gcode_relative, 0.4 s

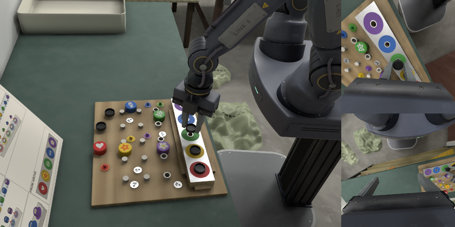R 312 -84 305, 0 0 -100, 0 100 0, 110. L 399 260 68, 0 0 -100, -89 45 0, 29. Base. Camera 491 890 679, -4 -74 -67, -100 -2 7

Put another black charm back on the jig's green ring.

T2 G91 G1 X-0.9 Y-1.2 Z-17.4 A0.0 B0.0 C0.0 S25.3
